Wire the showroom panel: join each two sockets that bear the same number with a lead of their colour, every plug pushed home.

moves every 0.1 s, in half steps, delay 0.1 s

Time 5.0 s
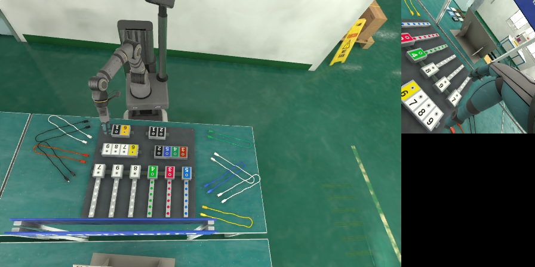C561 R421763396500600500515500401080t513490603i518589604m503590605e438728495

hold
R500496498
R500484498e500484500
R500466500e500466500
R498448500e500452500
R498440500e500448498
R500440498e500448498
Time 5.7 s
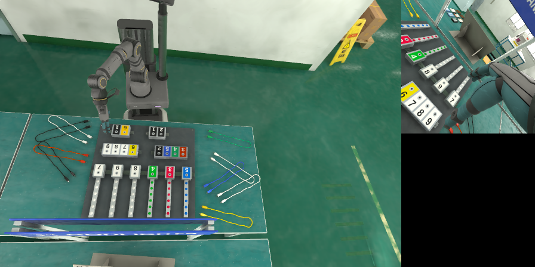C561 R421758397500600500515500401080t513490603i518589604m503590605e438723495

R500444498e500448498
R500448498e500448500
R500448500e500448500
R500448500e500448500
R500454500e500448502
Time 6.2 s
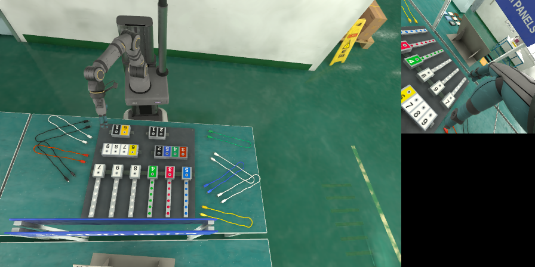C561 R421747396500600500515500401080t513490603i518589604m503590605e438712495

R500466498e500452502
R500482498e500468502
hold
hold
hold
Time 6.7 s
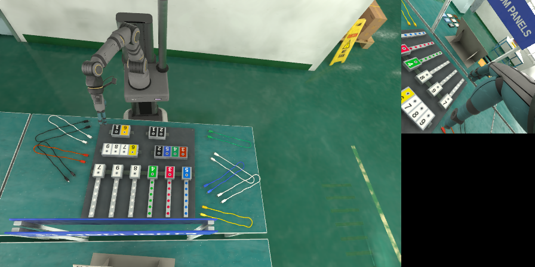C561 R421739396500600500515500401080t513490603i518589604m503590605e438703495

hold
Ri499500500m500493500
Ri497500500m500474495
Ri496500500m501455478
Ri496500500m502457461
Rm500475465
